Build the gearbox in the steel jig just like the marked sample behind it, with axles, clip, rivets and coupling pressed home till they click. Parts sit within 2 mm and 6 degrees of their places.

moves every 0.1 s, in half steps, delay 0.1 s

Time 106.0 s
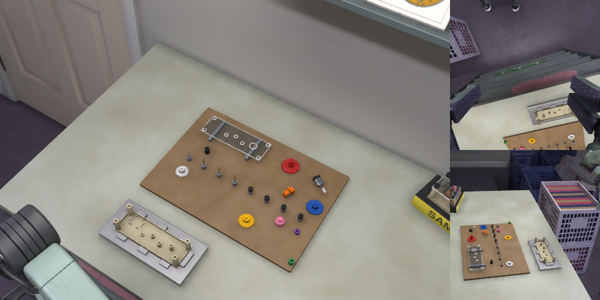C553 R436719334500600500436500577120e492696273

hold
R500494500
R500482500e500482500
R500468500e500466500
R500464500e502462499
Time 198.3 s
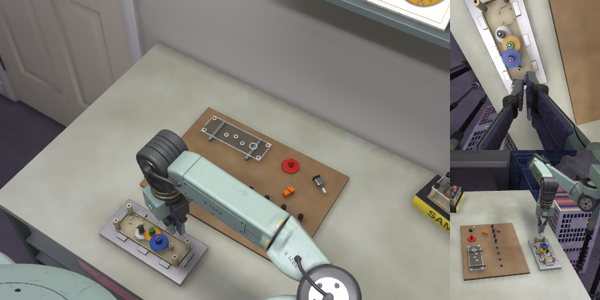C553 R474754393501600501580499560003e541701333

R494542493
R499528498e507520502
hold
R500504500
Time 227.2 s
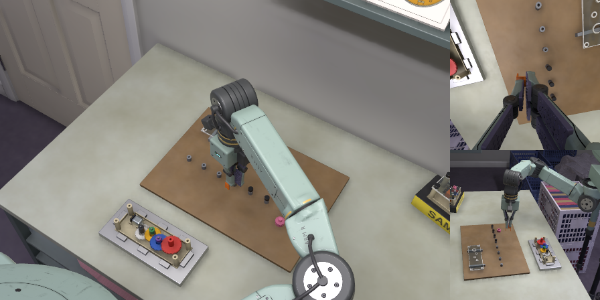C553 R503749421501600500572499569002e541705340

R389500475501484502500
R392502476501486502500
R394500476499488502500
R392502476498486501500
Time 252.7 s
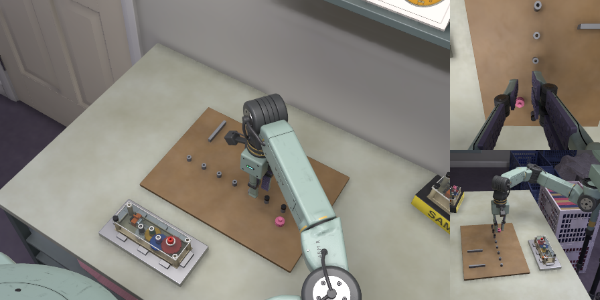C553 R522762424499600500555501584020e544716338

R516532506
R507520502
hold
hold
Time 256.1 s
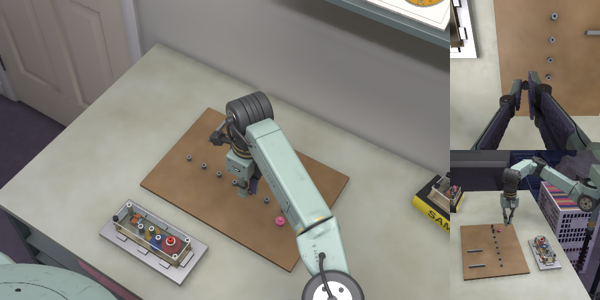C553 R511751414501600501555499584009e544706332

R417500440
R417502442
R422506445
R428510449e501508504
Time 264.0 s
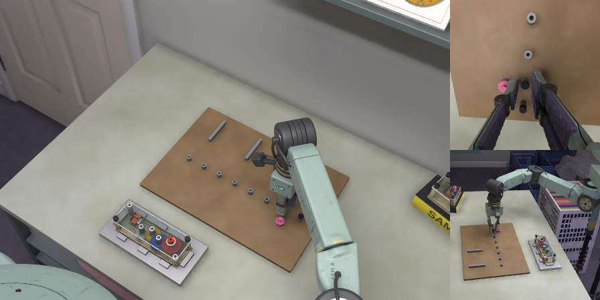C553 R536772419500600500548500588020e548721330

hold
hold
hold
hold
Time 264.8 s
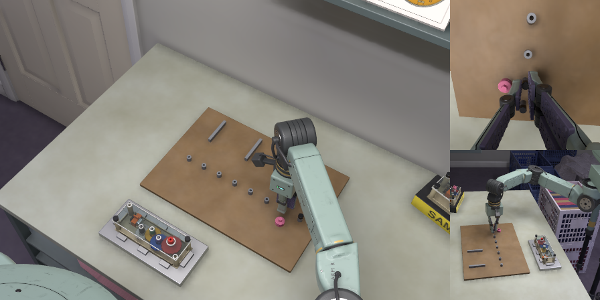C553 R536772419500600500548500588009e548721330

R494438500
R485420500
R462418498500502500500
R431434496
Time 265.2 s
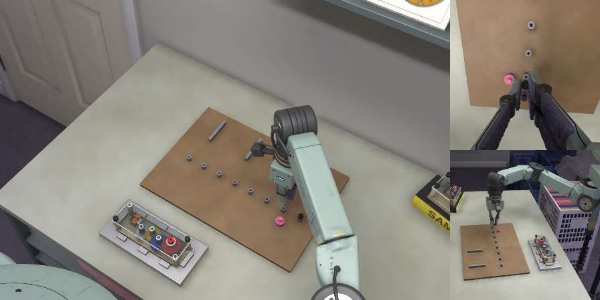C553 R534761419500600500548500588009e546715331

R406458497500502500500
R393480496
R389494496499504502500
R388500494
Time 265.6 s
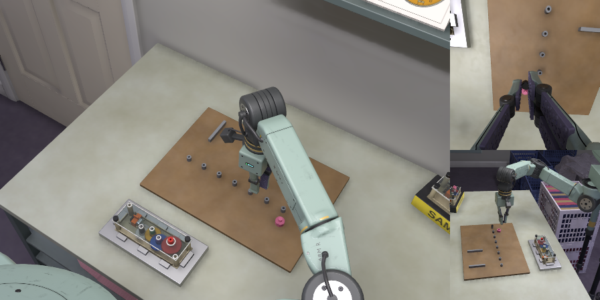C553 R516751419501600500549499587009e543708334

R386500494501504502500
R387500496
R389500496500502500500e475490551
R386502494498502501500
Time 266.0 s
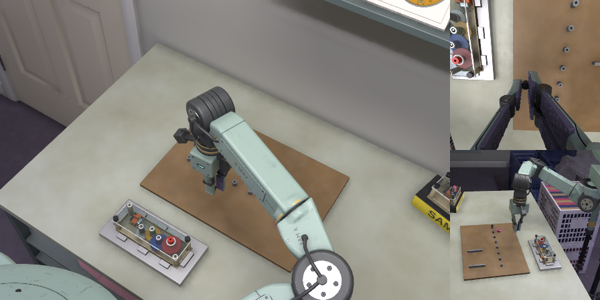C553 R492750417501600500551499586009e540705342

R387502496499504502500
R387500496501504502500
R393502495
R403506496501502502500
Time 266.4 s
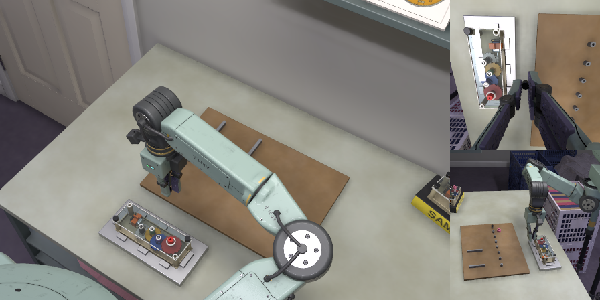C553 R468751416501600500553500585009e532702354

R418516496
R435528497501502502500
R458536499
R481536499
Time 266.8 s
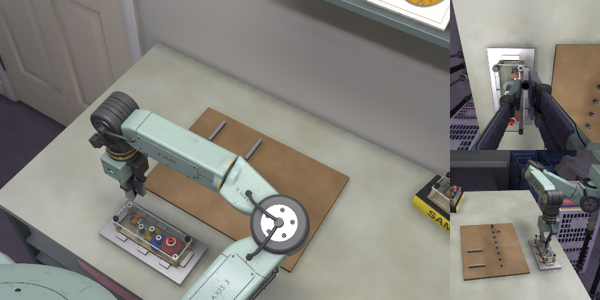C553 R450754415500600500554500584009e524700364

R496528499
hold
hold
hold
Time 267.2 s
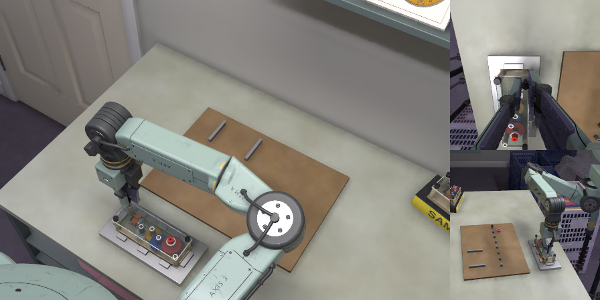C553 R447760415500600500555500584009e523702366

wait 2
R500502500
R500504500501500498500
R500508500
R500510500
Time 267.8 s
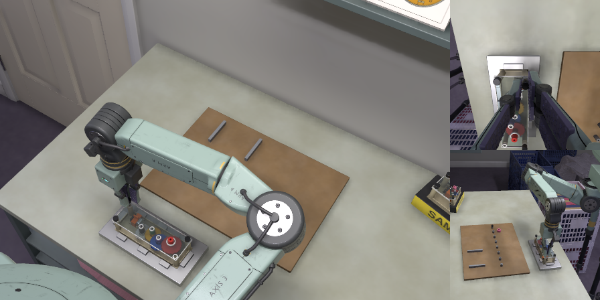C553 R447760415501600501555499584009e523702366

R500512500
R500512500
hold
hold
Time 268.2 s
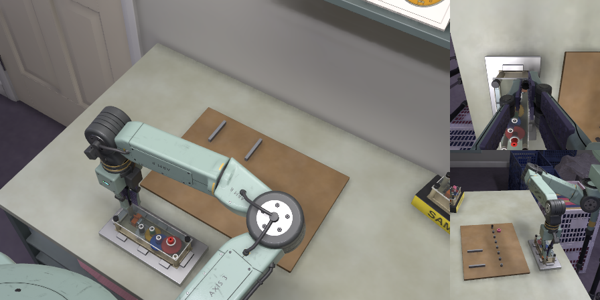C553 R447763415501600501555499584009e523703366

hold
R501506502
R501514502
R500518500
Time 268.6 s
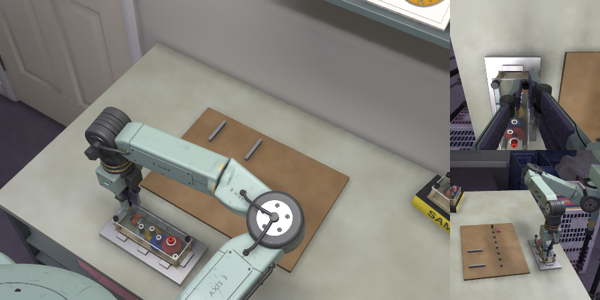C553 R447763415501600501555499584009e523703366

R500522500
hold
hold
R502512501
R502504499
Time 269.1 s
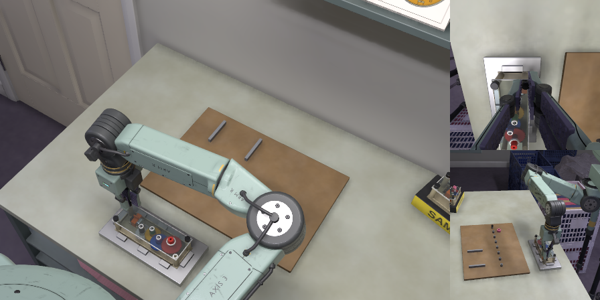C553 R447764415501600501555498584009e523703366

R502498499
R500494500
hold
R501496502
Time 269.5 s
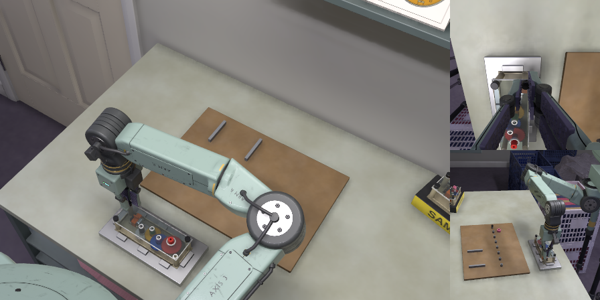C553 R447763415501600501555499584009e523703366

hold
hold
hold
R500502500
R500504500500500500510
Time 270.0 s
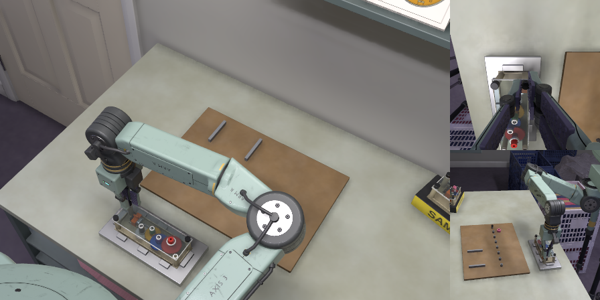C553 R447763415501600500555499584009e523703366

R501504502500500500507
hold
hold
R499498498500500500504
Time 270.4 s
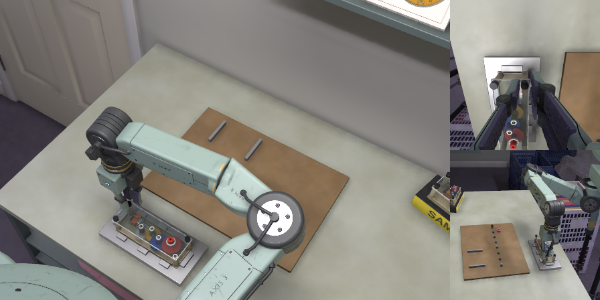C553 R448763416500600500555499584016e523703366

R504478499
R512458499500502500500
R543456498
R576470498500504500500
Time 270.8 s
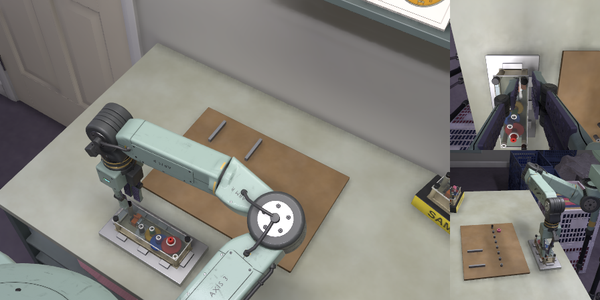C553 R449759416500600501555499583020e523701365

R599488497500504500500
R609500497500504500500
R610506499500504500500
R610508499499506498500
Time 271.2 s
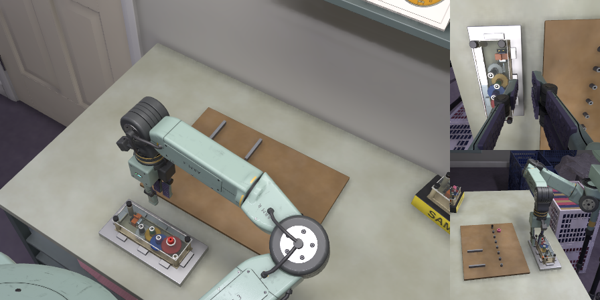C553 R468755415500600501557499582020e533702352

R613508498499506498500
R612508498500506500500
R611506496498504501500
R613506496498506499500
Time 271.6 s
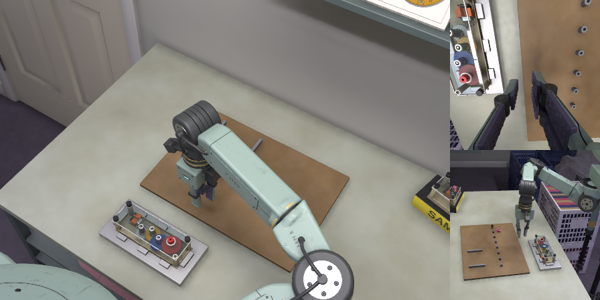C553 R491757415500600501561499580020e541707339

R612508498499506498500
R608508499501506498500
R609508497
R609508497500504500500
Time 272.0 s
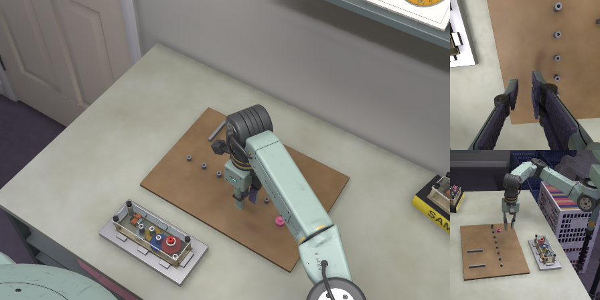C553 R515758414500600500564500577020e545710330

R599512497500506500500
R589516498499506498500
R572524499499504498500
R554532500499504498500
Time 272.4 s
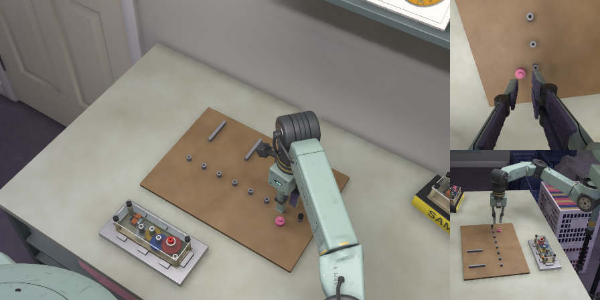C553 R537761413500600500567500575020e547713324

R531536500
R516532500502504499500
R506520500
hold
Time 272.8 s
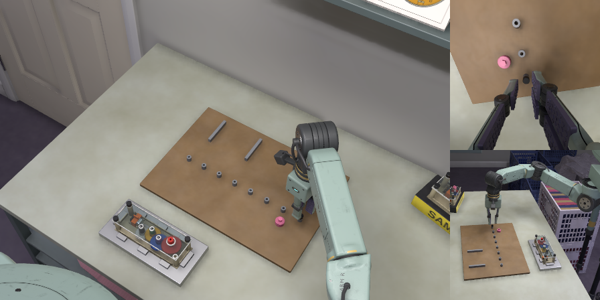C553 R545768413500600500569500573020e548717323

R498500501499500498500
hold
hold
hold
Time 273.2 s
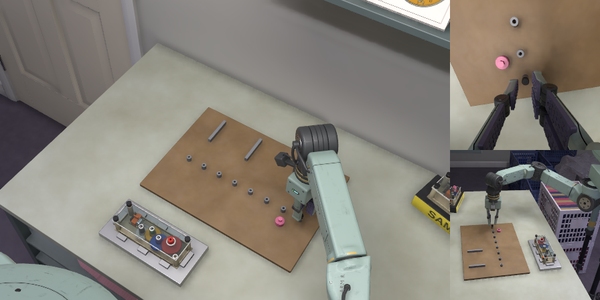C553 R545769413500600500569500573020e549717323

R500506500
R501514502
R501520502
R500518500
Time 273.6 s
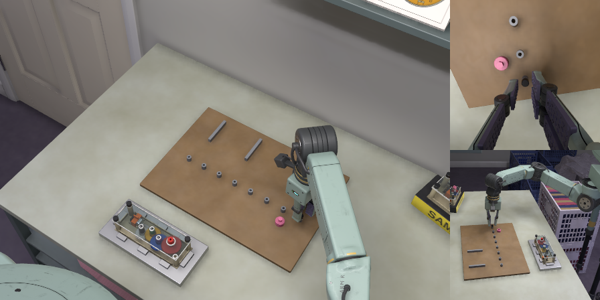C553 R545771413500600500569500573020e549718323

hold
hold
R500500500
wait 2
R500500500500500500480
hold
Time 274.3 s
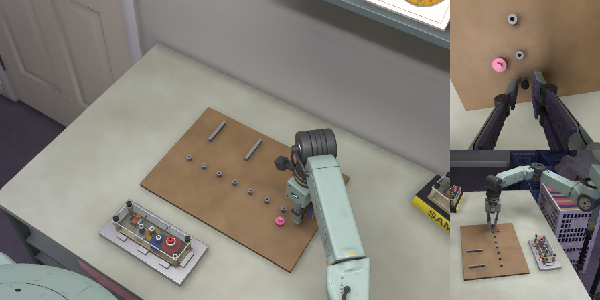C553 R545772413500600500569500572020e549719323

hold
hold
hold
hold
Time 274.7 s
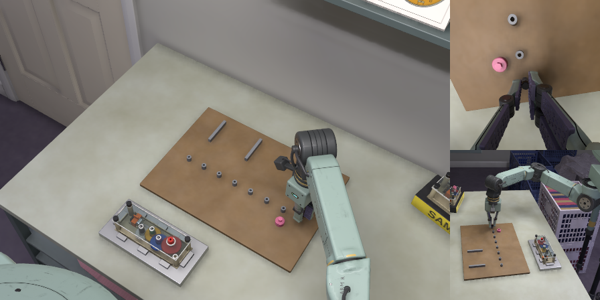C553 R545772413500600500569500573010e549719323

hold
hold
R500488500
R500466500
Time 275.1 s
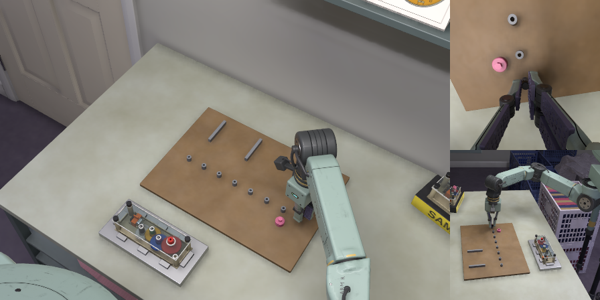C553 R545772413500600500569500572009e549719323

R493440498
R486420494
R465418485
R437430474
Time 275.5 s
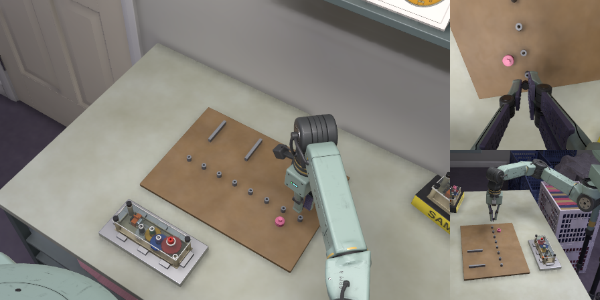C553 R543758412501600501569499572009e548713323

R413456464
R399478457e499486480
R398494456499500502500
R396502456
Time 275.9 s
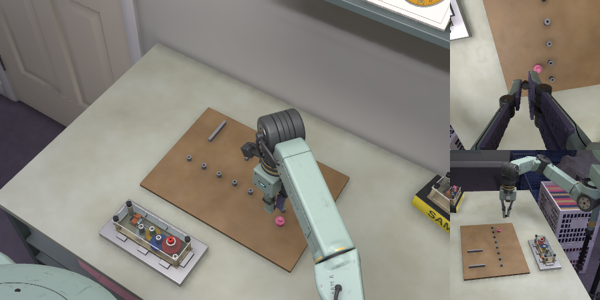C553 R521750403501600501569499572009e546706318

R395502457
R396502456
R395502457
R396502456
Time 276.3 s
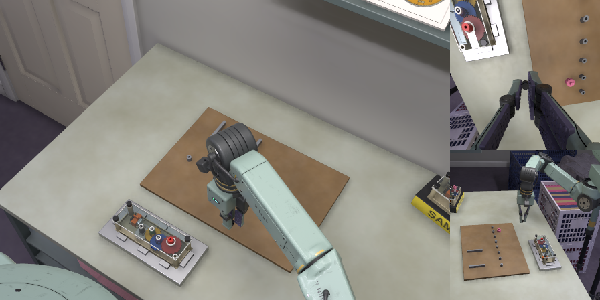C553 R502750395501600501569499572009e546704317

R397504458
R406508462
R420518466
R439528473e497502526
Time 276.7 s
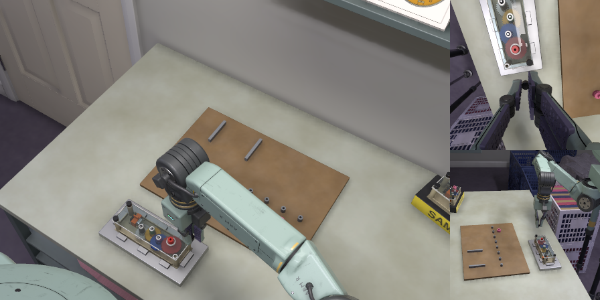C553 R482752387501600500569499573009e543699320

R460534484e507532531
R481538493e512546528
R495530497
R500514500
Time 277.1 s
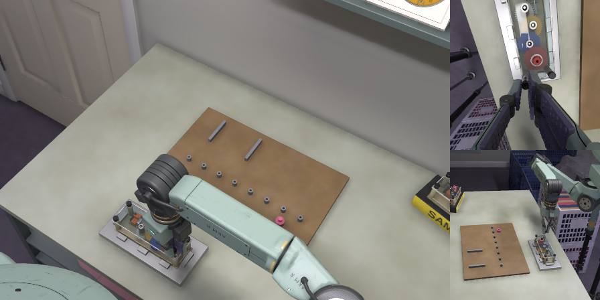C553 R475759384500600500569500572009e544703326

hold
hold
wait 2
R502502499499500498500
R502504499
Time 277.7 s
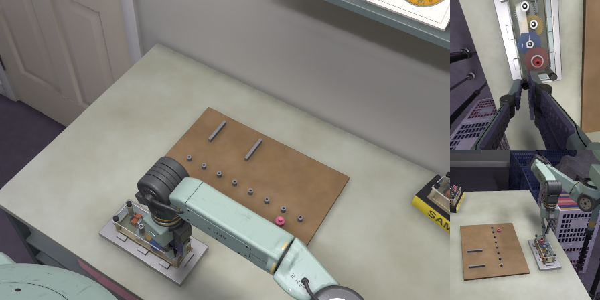C553 R475760384500600500569500572009e545705326

R502506499499500498500
R500510500
R500512500
R500512500
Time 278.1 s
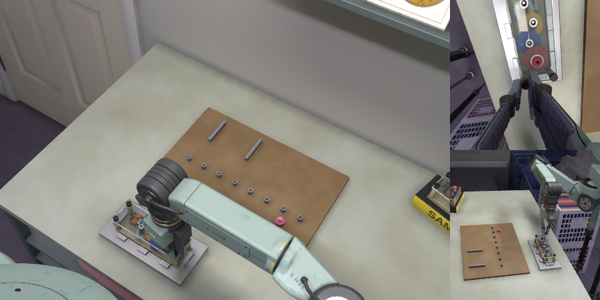C553 R475761384501600500569499573009e544705327

R502508499
hold
hold
hold
R502508499
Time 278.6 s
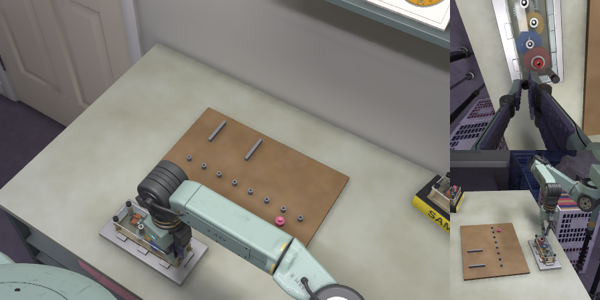C553 R475762384501600500569499573009e545705327

R502514499
R502518499
R502522499
hold
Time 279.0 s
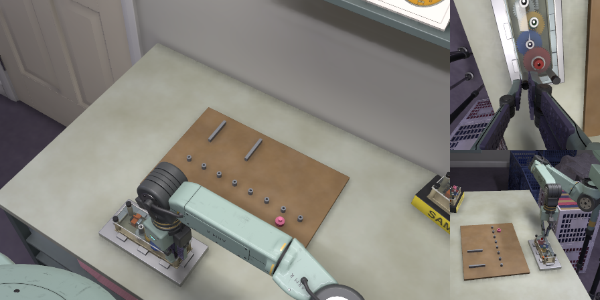C553 R475763384501600500569499573009e545706327

hold
R502512499
R502504499
R502498499
R502496499
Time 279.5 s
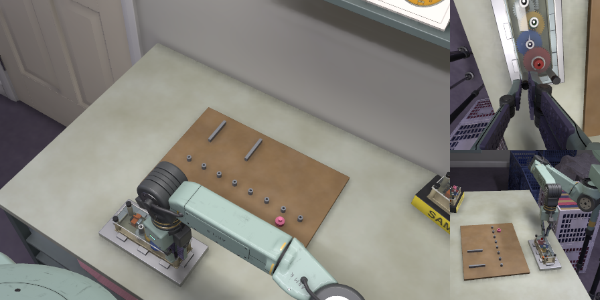C553 R475763384501600500569499573009e545706327

R502494499
hold
hold
hold
R502498499
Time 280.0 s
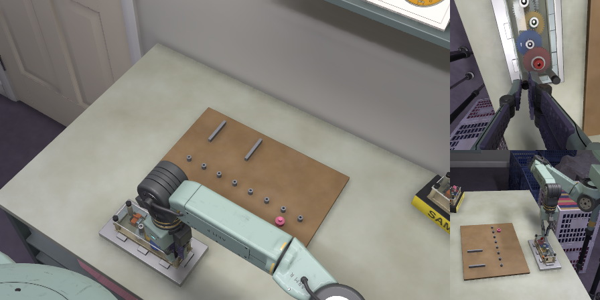C553 R475763384501600500569499573009e545705327

hold
hold
R502500499
R502500499500500500510
R502500499500500500506
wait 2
